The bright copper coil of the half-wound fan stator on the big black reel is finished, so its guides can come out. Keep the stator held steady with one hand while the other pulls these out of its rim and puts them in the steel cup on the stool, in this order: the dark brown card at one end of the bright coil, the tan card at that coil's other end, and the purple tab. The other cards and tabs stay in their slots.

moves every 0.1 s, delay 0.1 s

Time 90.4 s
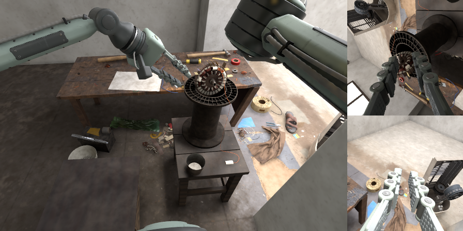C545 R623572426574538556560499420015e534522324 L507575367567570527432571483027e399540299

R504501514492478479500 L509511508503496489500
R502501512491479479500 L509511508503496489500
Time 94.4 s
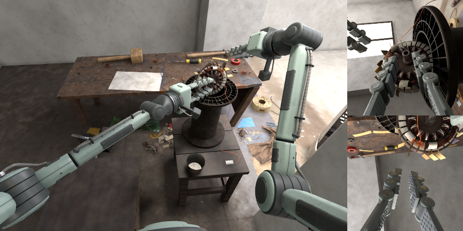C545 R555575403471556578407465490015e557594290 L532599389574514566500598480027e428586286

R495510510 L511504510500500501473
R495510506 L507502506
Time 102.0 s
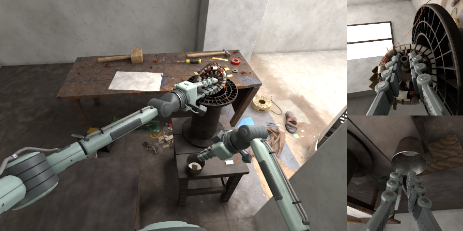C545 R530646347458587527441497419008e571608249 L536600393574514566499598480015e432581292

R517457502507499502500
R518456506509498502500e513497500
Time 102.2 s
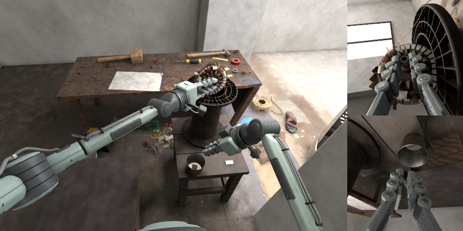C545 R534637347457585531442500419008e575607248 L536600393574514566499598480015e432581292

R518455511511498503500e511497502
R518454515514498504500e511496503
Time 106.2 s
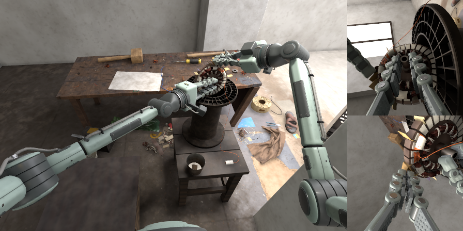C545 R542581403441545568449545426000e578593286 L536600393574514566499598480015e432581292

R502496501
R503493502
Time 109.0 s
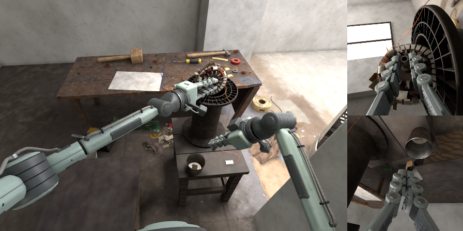C545 R536632347456584533442501418000e578607247 L536600392574515566499598480015e432581292

R483536497493501498500
R485530500496501499500
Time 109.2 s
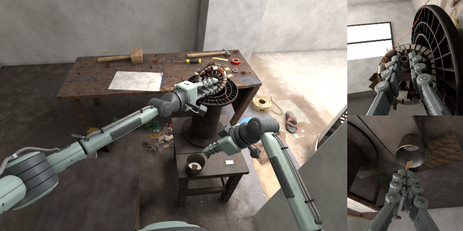C545 R531641346458587526441496419000e575607248 L536600392574515566499598480015e432581292

R489521502
R493514503
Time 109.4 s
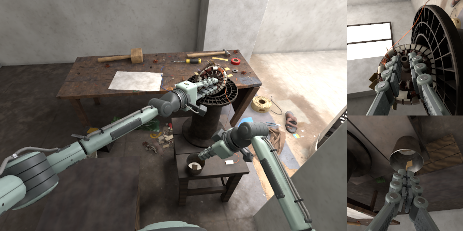C545 R528647346459588525441495420000e573608249 L536600392574515566498598480015e432581292

R497507502500500500500
R499502501e496500501
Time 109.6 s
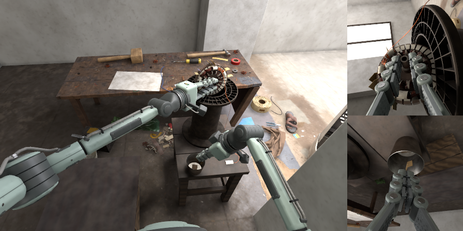C545 R527650347459588525441495420000e571608249 L536600392574515566498598480015e432581292

Re496500500
hold
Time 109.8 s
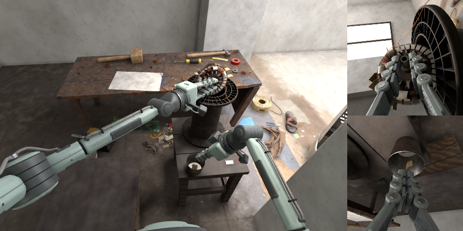C545 R527650347459588525441495420000e571608250 L536600392574515566498598480015e432581292

R500501500
R497509501
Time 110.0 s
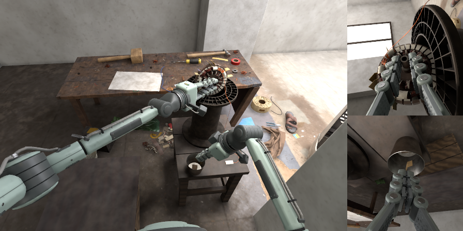C545 R527650347459588525441495420000e570608250 L536600392574515566498598480015e432581292

R494518503
R493524504
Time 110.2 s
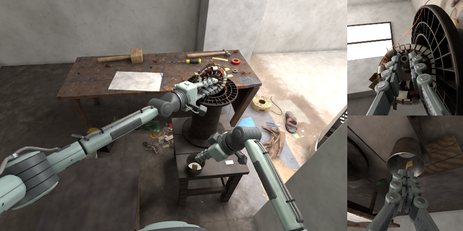C545 R526653347459588524441495420000e570608250 L536600392574515566498598480015e432581292

R492527505
R493525504
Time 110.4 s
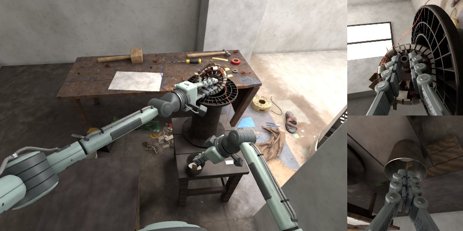C545 R525659349459588524441495420000e568608250 L536600392574515566498598480015e432581292

R495519503500500500510
R497509501500500500503
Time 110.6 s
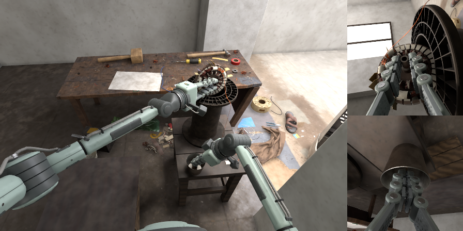C545 R523664349459588524441495420000e567608251 L536600392574515566498598480015e432581292

R499501500
R502493499
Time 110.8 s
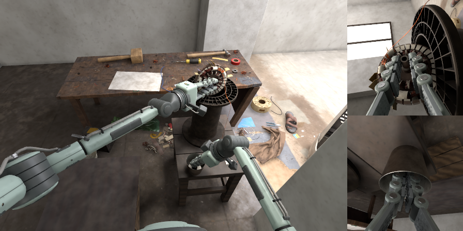C545 R523665350459588524441494420006e566608252 L536600392574515566498598480015e432581292

R506486497
R510477495
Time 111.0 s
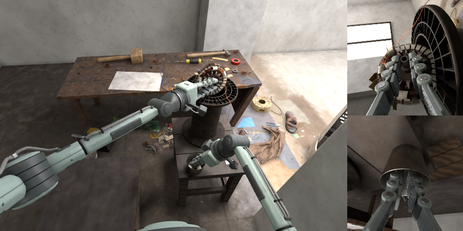C545 R523663349459588525441495420008e567608251 L536600392574515566498598480015e432581292

R512470494501500500500e508500493
R514465495502501499500e508500494
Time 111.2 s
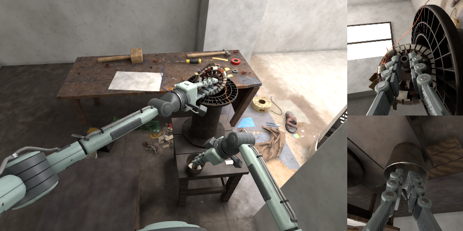C545 R526658348459588525441495420008e569608250 L536600392574515566498598480015e432581292

R515461497502501499500e510499496
R517458498503501499500e511498498
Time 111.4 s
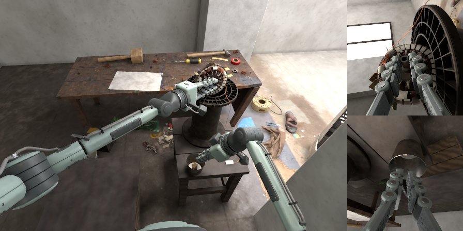C545 R529649347460588527440497420008e571608248 L536600392574515566498598480015e432581292

R518455501504502498500
R517453505506503498500
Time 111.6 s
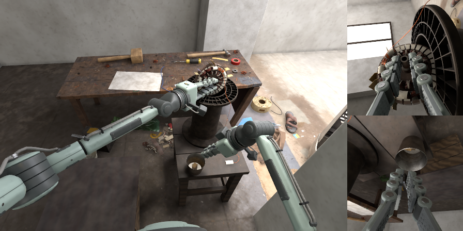C545 R533640347461587530439500421008e573608248 L536600392574515566498598480015e432581292

R518452509508504498500
R517452514510505497500
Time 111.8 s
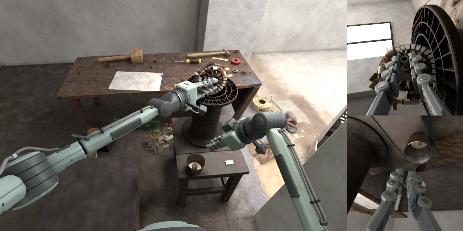C545 R537629348463586536437505423008e575607248 L536600392574515566498598480015e432581292

R516451519512506496500e503497512
R512451523513507495500e498498517
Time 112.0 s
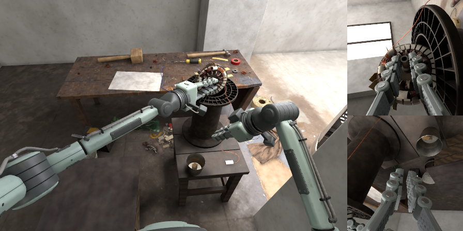C545 R540619351467584544434513426008e578606250 L536600392574515566499598480015e432581292

R507453525513507496500e497497521
R503454528513508496500e494496526
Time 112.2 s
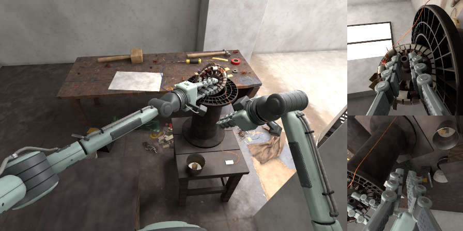C545 R543608357473580554431522431008e577606254 L536600392574515566499598480015e432581292

R499455531512508495500e491495529
R494457533512508495500e487493532
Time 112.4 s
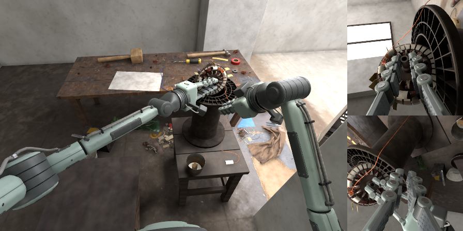C545 R543598363479575562428531438008e576605259 L536600392574515566499598480015e432581292

R491459534512509495500
R486462535510510494500
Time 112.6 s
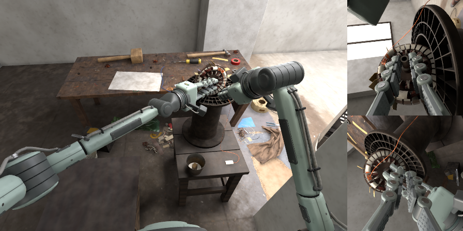C545 R542589370486570570425539446008e573603267 L536600392574515566499598480015e432581292

R482466536508511493500
R477473534504512491500
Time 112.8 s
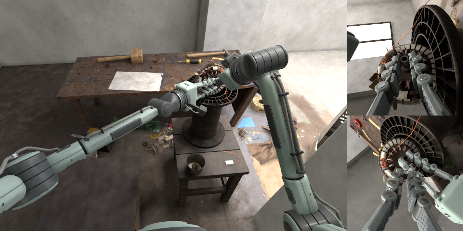C545 R538581378495566575423546455008e569601275 L536600392574515566499598480015e432581292

R473481530499513490500
R471490525495513489500
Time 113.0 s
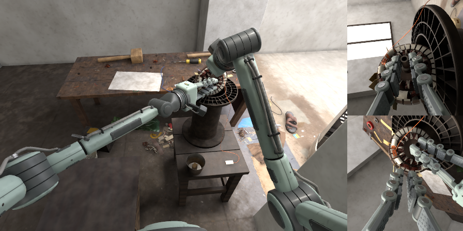C545 R533575386507564576423552463008e563597285 L536600392574515566499598480015e432581292

R472498520493512490500
R475504518492512491500
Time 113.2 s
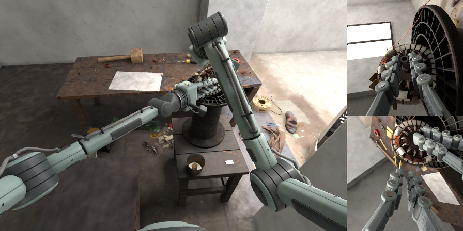C545 R527574391520567572424557468008e555591294 L536600392574515566499598480015e432581292

R478509518492511491500
R484516518494508493500
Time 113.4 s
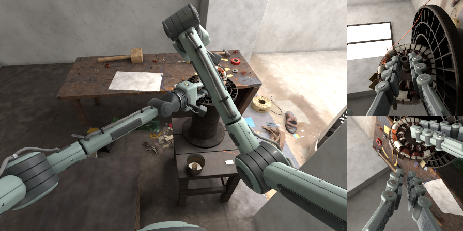C545 R522575395531569565425560472008e547585300 L536600392574515566499598480015e432581292

R491520517496505495500
R497520514497503497500
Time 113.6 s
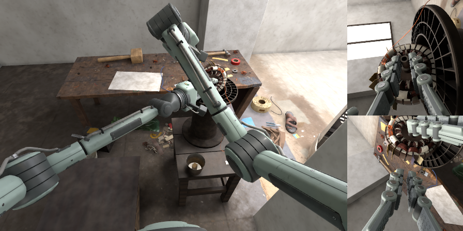C545 R519578399539570560427563473008e541579304 L536600392574515566499598480015e432581292

R500516509
R502509504
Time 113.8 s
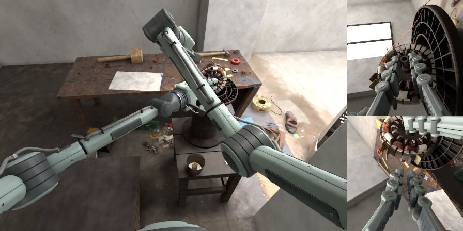C545 R518582402542570558428564474008e539577305 L536600392574515566499598480015e432581292

hold
hold
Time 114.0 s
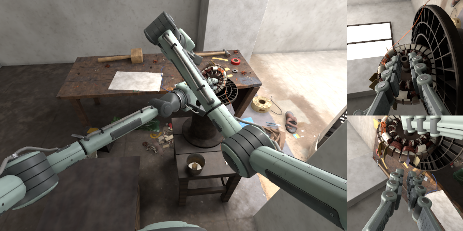C545 R519583402541570558428564474008e539577305 L536600392574515566499598480015e432581292

R503503499
R505506499500499499500
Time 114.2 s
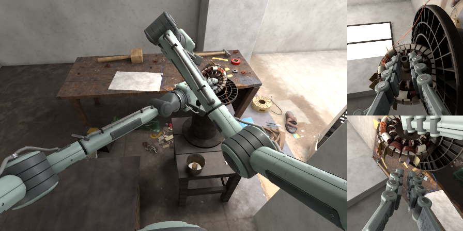C545 R519584402541570558428564474008e539578305 L536600392574515566499598480015e432581292

R506508499
R506507500
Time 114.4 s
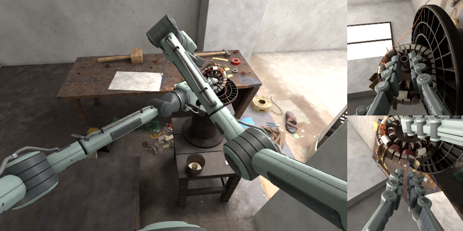C545 R520585402541570558428565473008e540579304 L536600392574515566499598480015e432581292

R505505500
R503503500
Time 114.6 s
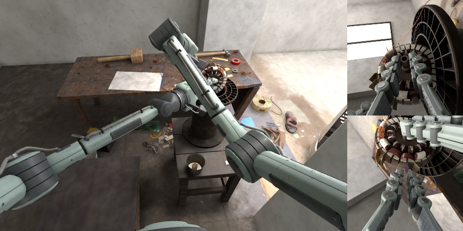C545 R521587402541570558429565473008e541580304 L536600392574515566499598480015e432581292

R501502500
R501501500
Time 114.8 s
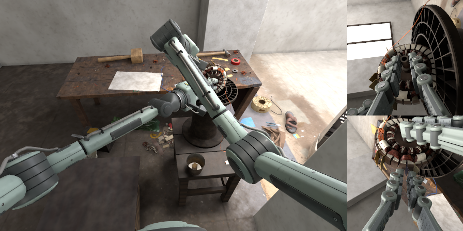C545 R522587402541570558429564473008e542580303 L536600392574515566499598480015e432581292

R500501500500500500492
R500500500
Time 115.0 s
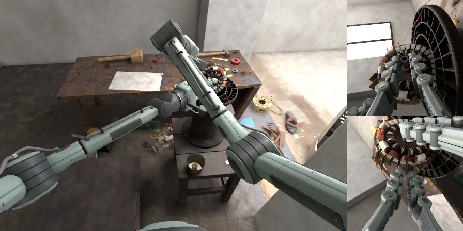C545 R522587402541570559428564473008e542580303 L536600392574515566499598480015e432581292

hold
hold
hold
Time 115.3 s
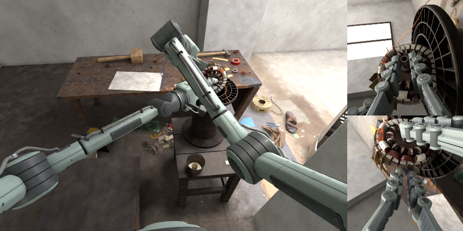C545 R522587402541570559428564473007e542580303 L536600392574515566499598480015e432581292

hold
hold
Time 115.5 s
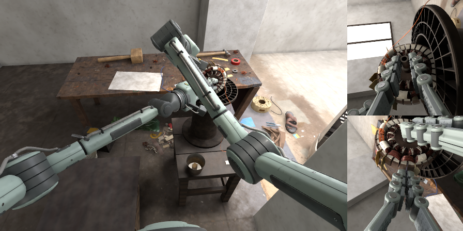C545 R522587402541570559429565473001e542580303 L536600392574515566498598480015e432581292

hold
hold
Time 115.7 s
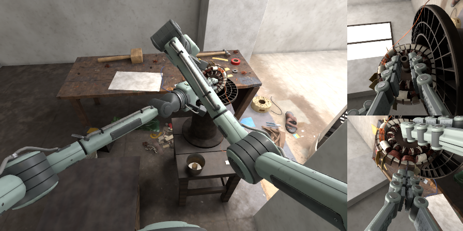C545 R522587402541570559429565473000e542580303 L536600392574515566498598480015e432581292

R498501499
R497500499
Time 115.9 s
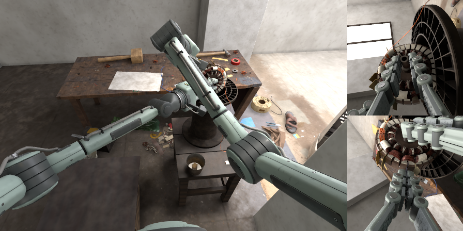C545 R522587402541570559429565473000e542580303 L536600392574515566498598480015e432581292

R496498500
R494496500
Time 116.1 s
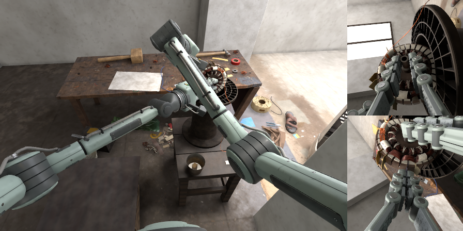C545 R522587402541569559429565473000e542580303 L536600392574514566499598480015e432581292

R493494500
R493494499
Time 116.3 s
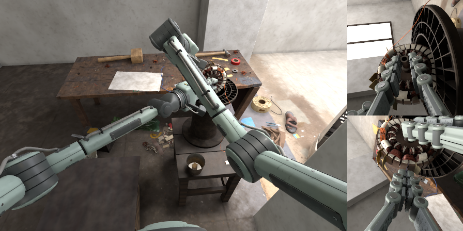C545 R521586402542570558429565473000e541579304 L536600392574514566499598480015e432581292

hold
hold
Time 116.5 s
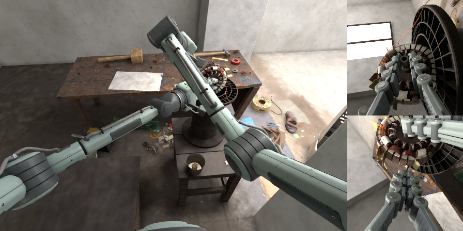C545 R520585402541570558429565473000e540579304 L536600392574515566499598480015e432581292

hold
R499494497
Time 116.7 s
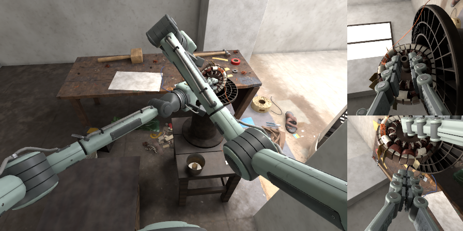C545 R520585402541570558428564473000e540579304 L536600392574515566499598480015e432581292

R499487492501499501500
R502482487502497503500
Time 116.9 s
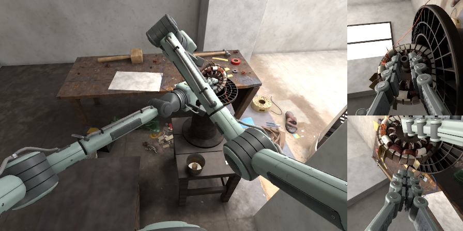C545 R520584401541570558428564473000e540579304 L536600392574515566499598480015e432581292

R508482484504495505500
R513485483506492506500
